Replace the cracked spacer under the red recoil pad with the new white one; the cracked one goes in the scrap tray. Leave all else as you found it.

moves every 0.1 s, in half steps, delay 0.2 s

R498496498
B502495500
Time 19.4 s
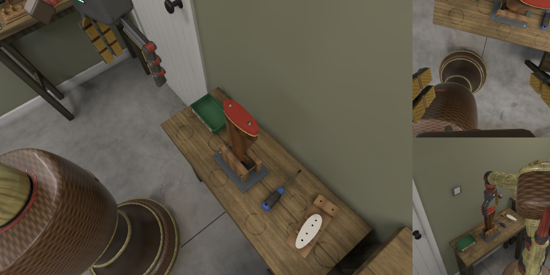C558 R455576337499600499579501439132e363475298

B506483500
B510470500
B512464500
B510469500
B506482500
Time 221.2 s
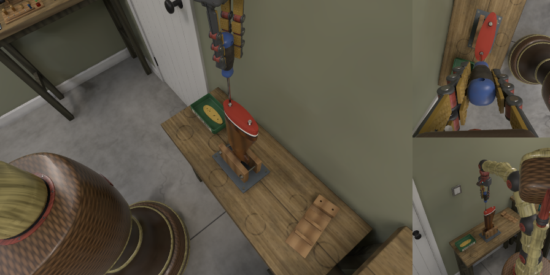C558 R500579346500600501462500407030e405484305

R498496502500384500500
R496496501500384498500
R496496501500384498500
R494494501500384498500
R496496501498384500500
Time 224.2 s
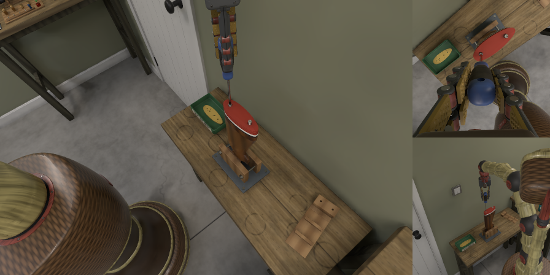C558 R500581346500600500481500402030e406485305

R494506499502618500500
R494506499502618500500
R494506499502618502500
R494506501502618502500
R494506501502620500500
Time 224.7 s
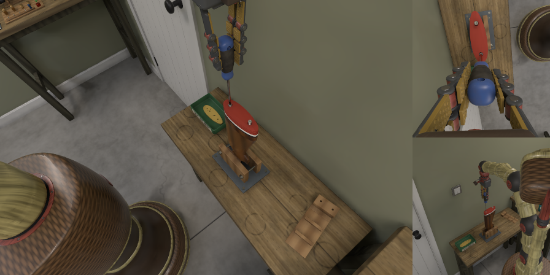C558 R499581346500600500405500469030e406484305

R494506501502620500500
R496506501502618500500
R496506501502610502500
R496498501502570502500
R496488499502520500500
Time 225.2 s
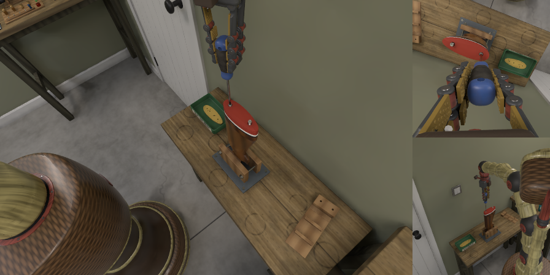C558 R499581346501600500427501568030e405484305

R496486499500460500500
R496486499500412500500
R497492496500388500500
R497496496500384498500
R498496498500384498500
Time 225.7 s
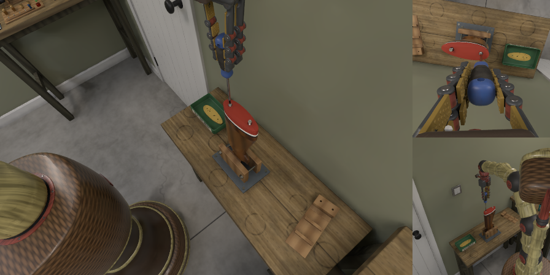C558 R499580346500600500419500559030e405484305

R498496498498384498500
R498496500498384500500
R498496500498384500500
R498496500500384500500
R498496498500382500500
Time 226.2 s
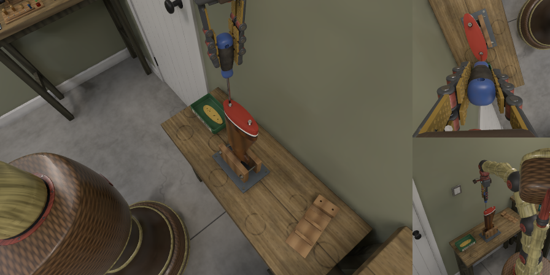C558 R499579346500600500414500449030e405484305

R498496498500382498500
R498496500498384498500
R496496501498384498500
R498496502498384500500
R498496500500384500500
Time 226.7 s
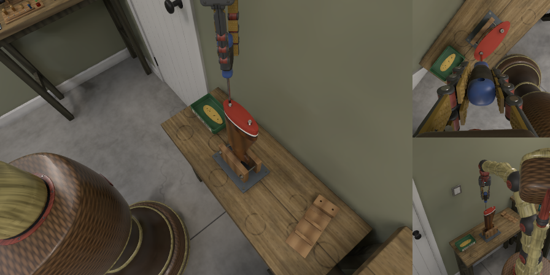C558 R500579346499600500504500400030e406484305

R496496501500384500500
R496496501500384498500
R496496501500384498500
R494496501498382498500
R494496501498382498500
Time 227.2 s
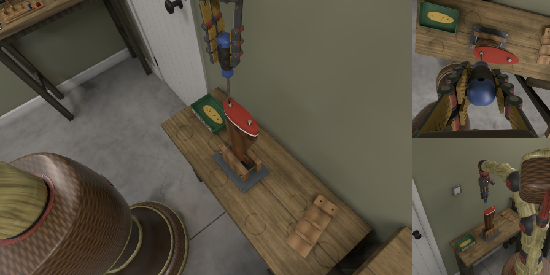C558 R500579346499600500584500446030e406485305

R496496501498384500500
R496498499500392500500
R496500499500432500500
R496504499500474500500
R496508499
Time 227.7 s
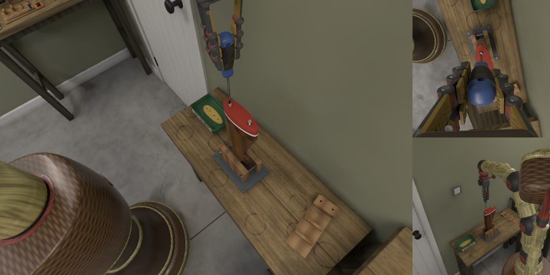C558 R499580347500600500585500553030e405484305

R496510501
R496506499
R496506499500500500500
hold
hold
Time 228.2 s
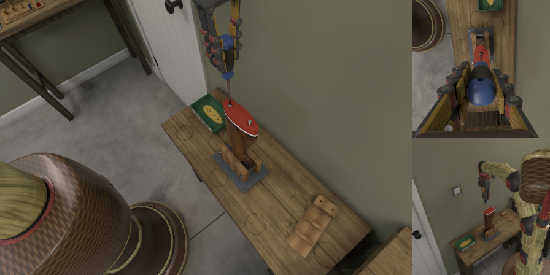C558 R499581347500600500582500557030e406485305

R498506500500548500500
R498506498500596500500
R498506498502616500500
R497506496502618500500
R499506496502618502500
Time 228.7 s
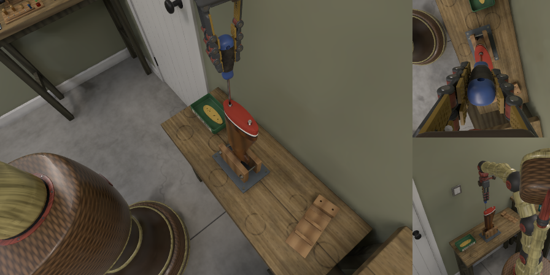C558 R499581347500600499599500517030e406485306

R499506496502618502500
R498506498500618502500
R496506499500618500500
R495506497502618500500
R495506497502620500500
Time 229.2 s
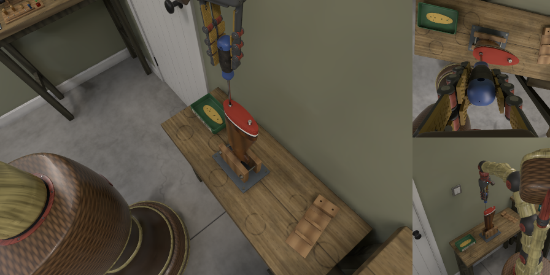C558 R500581346500600499562500422030e407485306

R495508497502620502500
R495508497502618502500
R495508497502618502500
R494506499502618502500
R494508499502618502500
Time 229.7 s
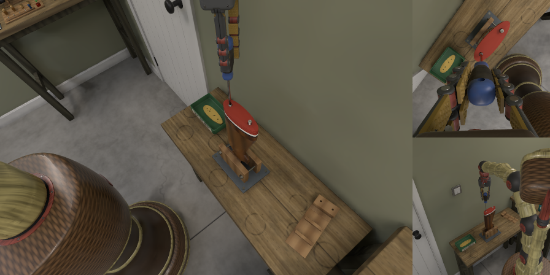C558 R500581346500600500471500404030e406485305

R494508499502618500500
R494508501502620500500
R494506501502620502500
R496506501502618502500
R496508501502618502500
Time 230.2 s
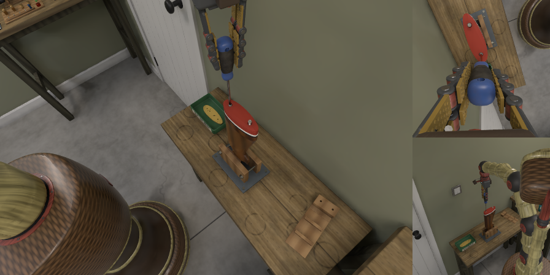C558 R499581346501600500400501491030e406485305

R494508501502618500500
R494506501502610500500
R496498501502570500500
R498488500502520500500
R498486498500460500500
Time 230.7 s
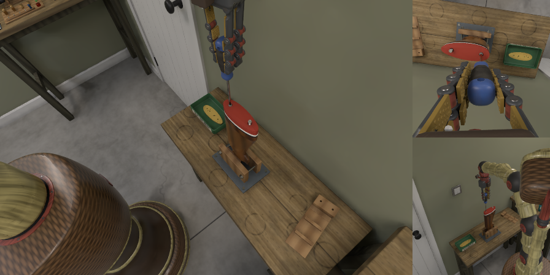C558 R499581346501600500434501575030e405485305

R495486497500412500500
R495492497500388500500
R495494497500384500500
R498496498500384500500
R500496498500384498500
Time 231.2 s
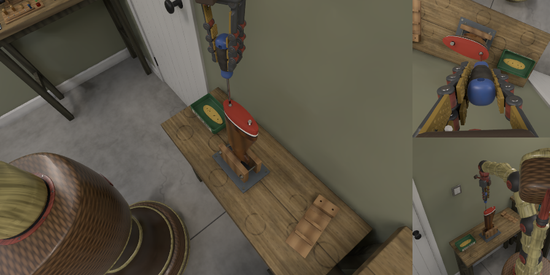C558 R499580346500600500409500541030e405484305

R500496498500384498500
R498496498498384498500
R496496501498384500500
R498496500498382500500
R498496500500382500500
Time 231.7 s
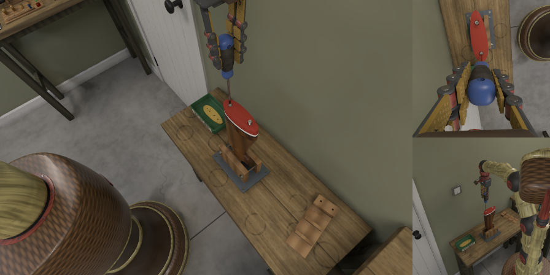C558 R500580346500600500427500432030e406484305

R498496500500384498500
R498496500500384498500
R496496501498384498500
R496496501498384500500
R496496503498384500500
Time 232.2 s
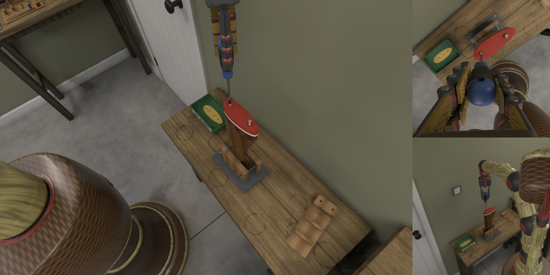C558 R500580346499600500525500403030e406485305

R496496503500384500500
R496496501500384498500
R496496499500384498500
R494496499500382498500
R494496501498382500500
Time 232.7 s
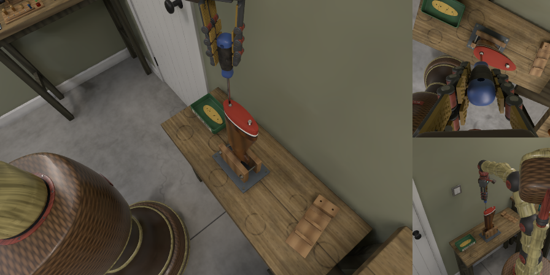C558 R500580347500600499597500475030e406485305

R496496501498392500500
R498500500500432500500
R496504499500474498500
R496508499
R496508499500500500500
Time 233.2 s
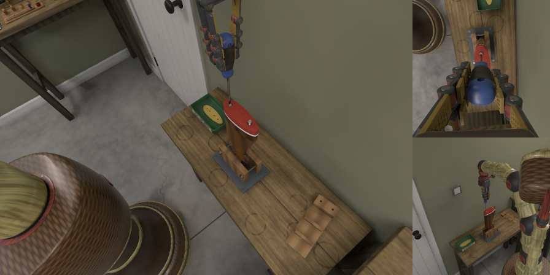C558 R500581347500600499583501556030e406485305

R498508498
hold
R496506501500500500500
hold
R496506499500508500500
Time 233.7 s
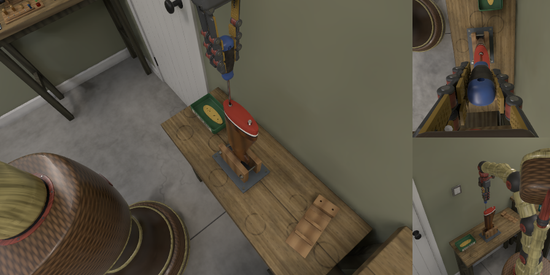C558 R499581347500600499582500557030e406485305

R498506498502548500500
R498508498502592500500
R500508498502614502500
R500508498502618502500
R497508496502618502500
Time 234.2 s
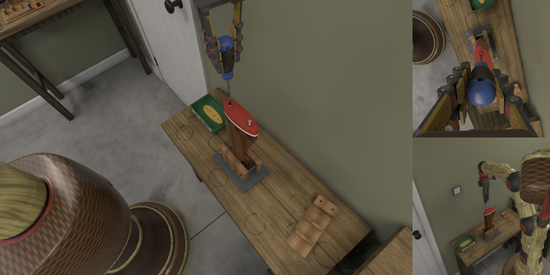C558 R499581347500600499599500516030e406485306

R495508497502618500500
R495508497502618500500
R496508499500618502500
R498508498502618502500
R495508497502618502500
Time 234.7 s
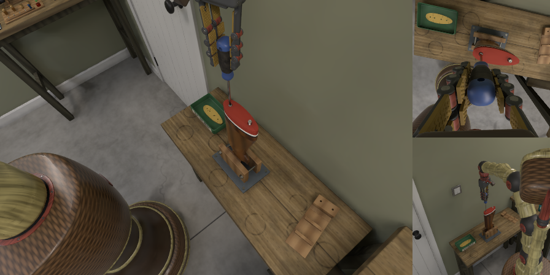C558 R500581346500600500562500421030e406485305

R495508497502618502500
R494508499502618502500
R494508499502620502500
R494508499502620502500
R494508499502618502500
